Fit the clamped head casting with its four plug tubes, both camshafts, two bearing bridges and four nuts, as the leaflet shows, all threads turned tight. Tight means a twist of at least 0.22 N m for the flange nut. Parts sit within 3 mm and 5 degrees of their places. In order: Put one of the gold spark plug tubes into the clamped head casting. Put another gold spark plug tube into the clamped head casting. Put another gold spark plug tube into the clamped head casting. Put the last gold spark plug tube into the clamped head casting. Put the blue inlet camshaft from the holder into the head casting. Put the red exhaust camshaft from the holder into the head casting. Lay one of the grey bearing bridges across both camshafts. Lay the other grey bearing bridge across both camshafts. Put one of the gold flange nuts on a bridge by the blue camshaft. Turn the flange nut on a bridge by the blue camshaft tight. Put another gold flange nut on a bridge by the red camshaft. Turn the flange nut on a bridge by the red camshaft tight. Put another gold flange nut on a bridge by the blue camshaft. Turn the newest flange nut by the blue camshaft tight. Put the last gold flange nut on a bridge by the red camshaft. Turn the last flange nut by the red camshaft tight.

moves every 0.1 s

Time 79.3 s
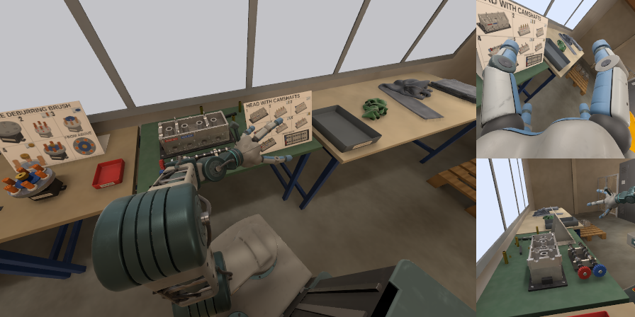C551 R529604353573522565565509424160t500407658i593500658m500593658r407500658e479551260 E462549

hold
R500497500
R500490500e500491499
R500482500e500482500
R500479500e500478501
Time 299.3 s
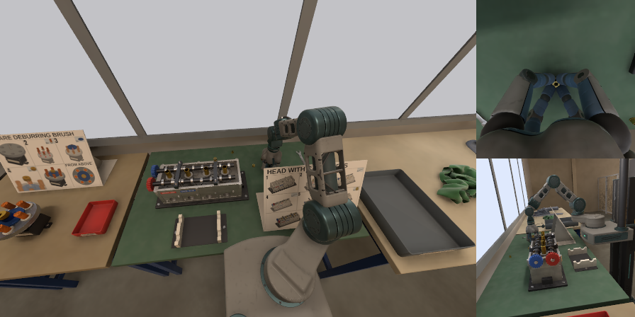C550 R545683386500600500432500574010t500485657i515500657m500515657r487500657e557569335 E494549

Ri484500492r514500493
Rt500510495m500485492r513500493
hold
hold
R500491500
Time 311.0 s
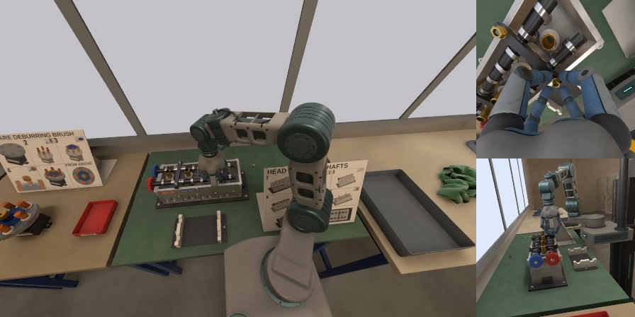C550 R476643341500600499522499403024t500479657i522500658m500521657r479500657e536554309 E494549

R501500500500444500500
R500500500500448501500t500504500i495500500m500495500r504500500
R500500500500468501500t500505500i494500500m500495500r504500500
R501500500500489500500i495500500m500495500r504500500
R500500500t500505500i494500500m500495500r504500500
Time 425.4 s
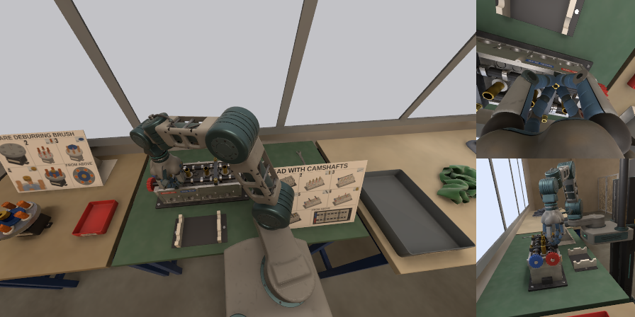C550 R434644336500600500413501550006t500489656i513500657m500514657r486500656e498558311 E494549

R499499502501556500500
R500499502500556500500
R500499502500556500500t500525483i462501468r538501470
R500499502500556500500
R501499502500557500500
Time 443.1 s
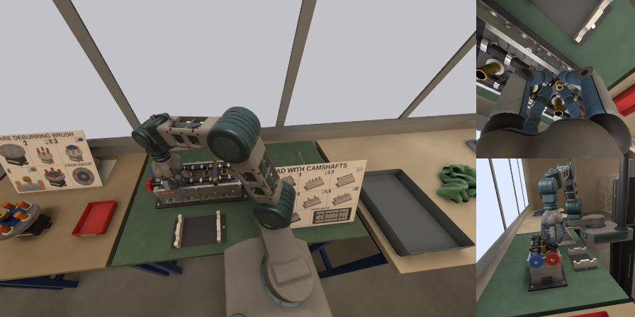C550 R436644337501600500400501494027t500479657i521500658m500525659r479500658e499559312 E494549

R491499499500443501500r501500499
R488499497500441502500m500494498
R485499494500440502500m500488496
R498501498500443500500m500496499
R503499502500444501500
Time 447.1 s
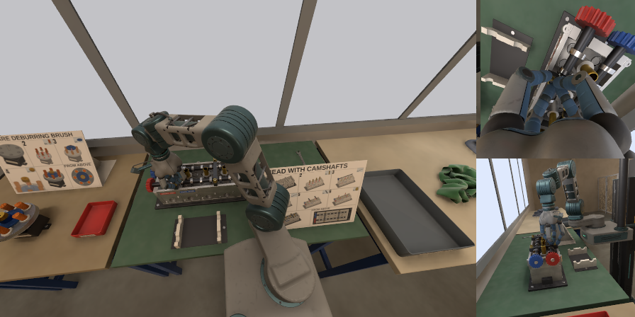C550 R434644338499600499533501594013t500477659i507500653m500510655r490500655e497557310 E494549

R500501492501556499500
R498501492501556499500
R496500492501556499500
R494500492501556500500t500525486i477500483m500475482r525500482e496499495
R493500493501556500500t500508497i493500496m500492496r508500496
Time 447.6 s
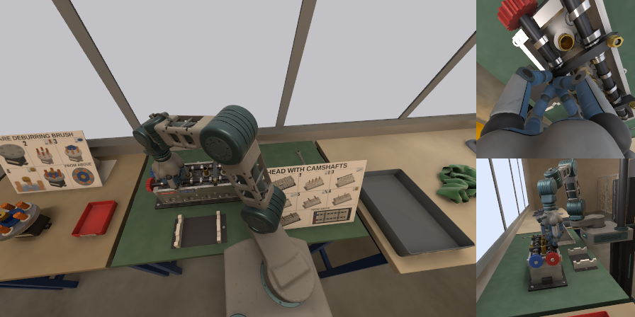C550 R435644337500600500598500518013t500478659i506500653m500510655r489500655e496556308 E494549

R492500495501550500500t500499500i501500500m500501500r499500500
R491500496500530500500t500496500i503500500m500503500r497500500
R490500498500511501500i503500499m500503499r497500499
R495501500i499500498
Rt500499500
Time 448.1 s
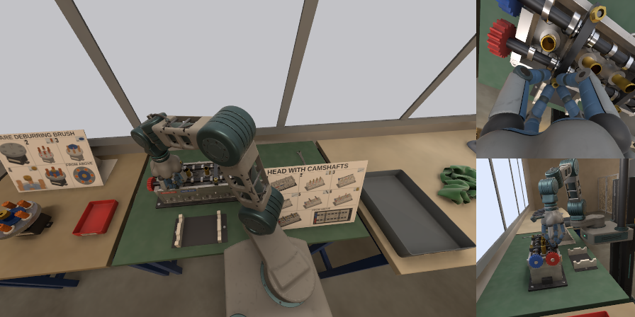C550 R434644337500600500598500480022t500474659i515500655m500515656r484500656e496555307 E494549

R500500500500495500500t500501500i495500497
R499499501500475500500t500501500
R499499500500455500500i494500497
R500499500500446500500i494500497r502500499
R500499500500444500500i494500497m500499499
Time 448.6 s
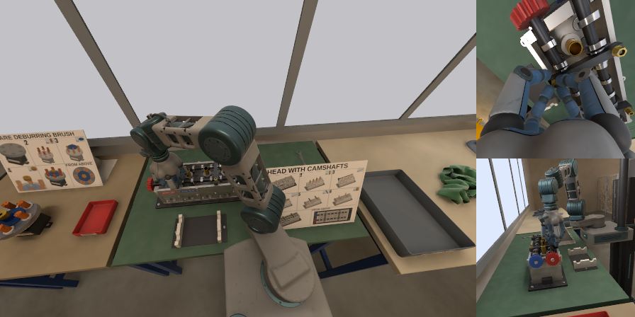C550 R434644337500600500589500546021t500475659i513500654m500516655r483500656e496556308 E494549

R500500499500444500500i494500497r503500499
R500500499500444500500m500499500
R500500499499444500500r503500499
R500500499499444500500i494500497
R501500499500444500500r503500499
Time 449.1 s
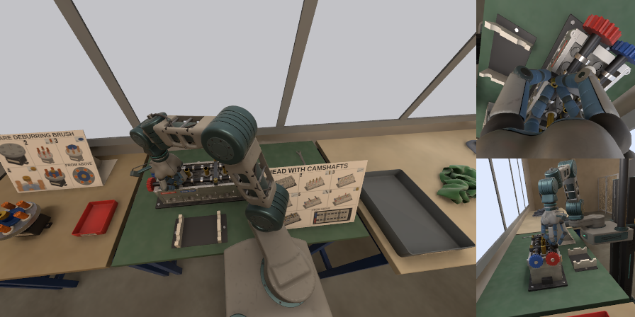C550 R434644337500600500504500600021t500475659i512500654m500515655r483500656e497557310 E494549

R501500499500444500500
R501500500500444500500r504500499
R501500500500444500500i493500496r504500498
R502500500500445500500
R501500501500445500500
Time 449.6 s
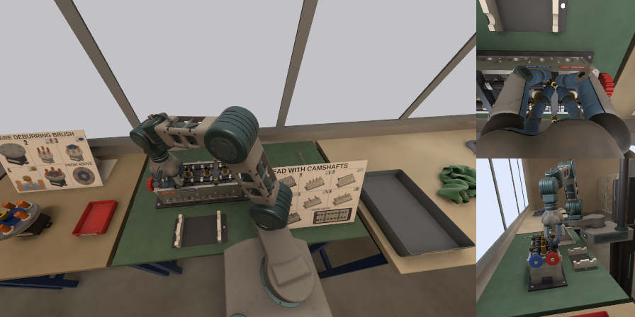C550 R434644336500600500421500561021t500475659i512500654m500515655r484500656e498558311 E494549

R501500501500444500500e503505505
R501500501500444499500r504500498
R501500502500445500500i492500496
R501501502500445500500
R501500502500444500500
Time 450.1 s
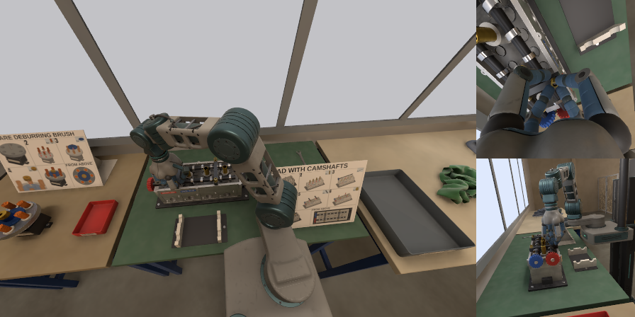C550 R434644336500600500412500452021t500475659i512500654m500515655r484500655e499559312 E494549

R500500502500444500500
R500500502500445500500i491500495r504500498
R500500502500445500500
R499501502500445501500
R498501502500444501500i491500495
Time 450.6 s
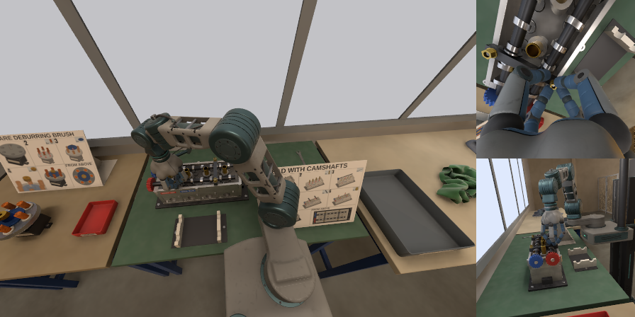C550 R436644337501600499496499400020t500475659i507500651m500515655r478500658e499560313 E494549

R494501501500443502500r508500497
R490501499500442502500t500508499i505500506m500499502r505500498
R486500495500440503500i508500508r507500498
R489502493501445501500t500506500r506500498
R497501498500467501500t500505500i505500502m500501500r499500500
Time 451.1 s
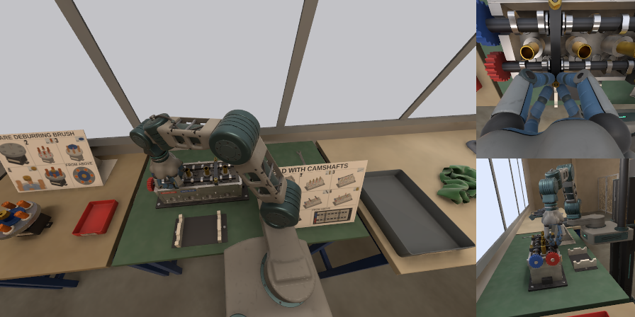C550 R434644336501600500581500441012t500484658i517500659m500515658r478500658e500561313 E494549

R500501501500489501500t500501500i497500499m500499500r501500500
Rt500511493i479500488m500482490r519500491
R500500501t500521486i464500476m500467478r533500480
R500500501500506501500t500528480i455500464m500459467r539500471
R499500501500526501500i456500465m500462469r532500475
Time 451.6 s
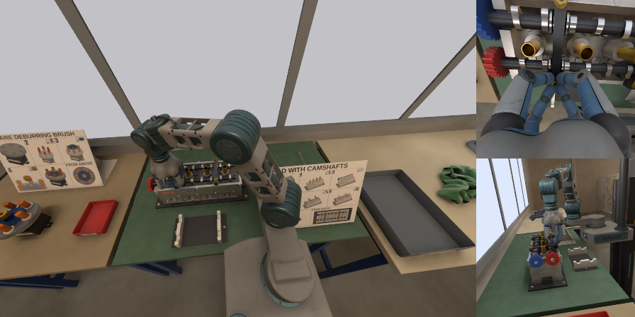C550 R434644336500600500579500439008t500483658i516500658m500511656r489500653e500561313 E494549

R499499503500546500500
R500499504500556500500r528500478
R503499505500559500500m500465471r523500482
R506499506499560500500r521500483e502501503
R509500506499561499500
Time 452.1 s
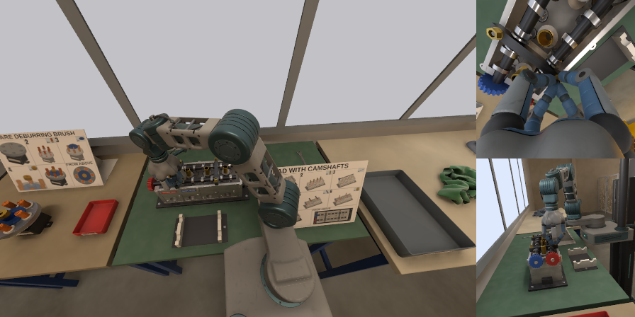C550 R433644336499600500491500400000t500488656i520500660m500507653r496500649e500560313 E494549

R508500504499560499500t500524483m500469474
R508500502499559499500
R508500500499558499500
R508500499500558499500
R506501497500558499500
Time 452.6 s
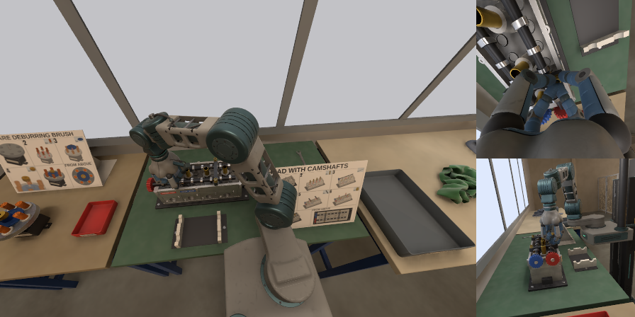C550 R433643337499600500408500460001t500487656i520500660m500507653r496500649e499559312 E494549

R506501496500557499500
R505501496500557499500
R503501495500557500500
R501502494500556500500
R499503495500556500500
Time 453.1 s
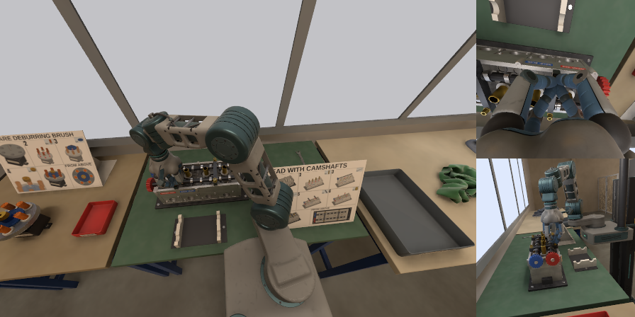C550 R433642337499600501420499559000t500491653i509500655m500508653r493500651e498558311 E494549

R499507499499557499500t500520486i460500467r524500481
R500507500499557499500i465500471r523500482
R501507501500558499500e498501501
R501507501500558499500t500497504i505500502m500503504r491500508
R502507501499558499500r491500508
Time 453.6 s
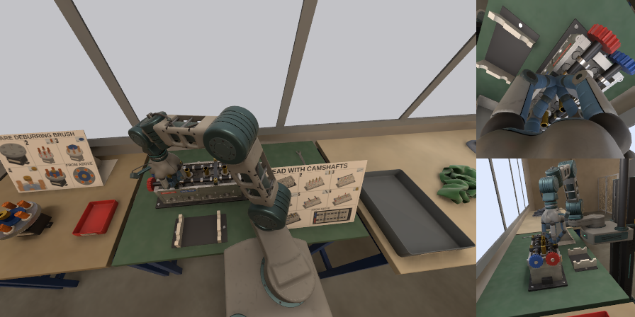C550 R433642337499600500512500599002t500488656i512500656m500510655r492500651e498557310 E494549

R502508501499557500500t500494503
R502509501500557499500r494500506
R501508501500557499500m500500499r494500506
R500508501500557500500t500501500i499500500m500496499r490500506
R499508501500557500500t500506498i493500497m500490495r495500503
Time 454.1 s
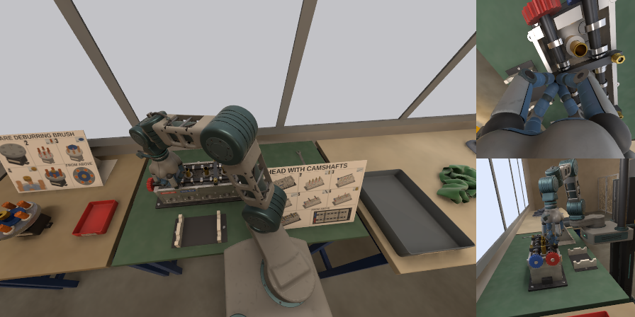C550 R434642337500600500592500539011t500484657i514500657m500514658r495500651e497556309 E494549

R499508501500558500500t500503499i496500498m500494497r492500504
R499507500500552500500t500497500i504500500m500503499r487500506
R499507500500531500500t500493500i509500501m500508499r484500507
R499507501500512499500t500493500i509500501m500508500r482500508
Rr479500510
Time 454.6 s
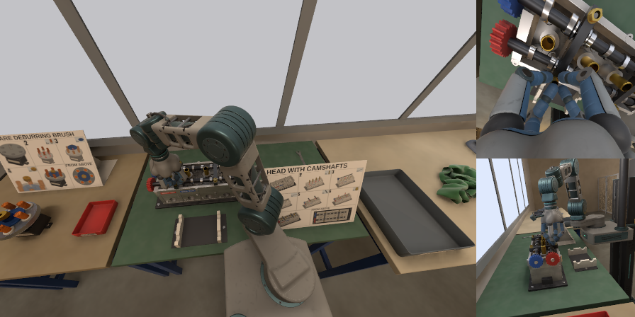C550 R434643337500600500598500480022t500479657i520500657m500520657r493500649e496555307 E494549

R499506500t500499500i502500500r476500510
R499505499500500500500m500501500r473500512
R499503499r471500512
R499501498t500495500i505500500m500505500r463500512
hold
